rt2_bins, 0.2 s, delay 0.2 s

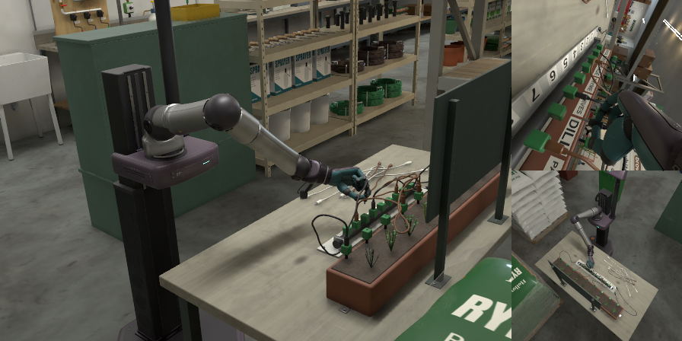R 642 311 119, 91 -4 -41, 5 100 3, 1, tips 18 36 106, 19 57 108, 7 45 63, -10 43 56, -22 41 51. Base. Camera 1399 -1027 845, -62 68 -38, 75 66 -6

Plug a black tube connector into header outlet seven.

0 128 128 124 128 128 128 255 128 128 128 128 128 128 128 128 128 128 128 128 128 128 128 128 128 128
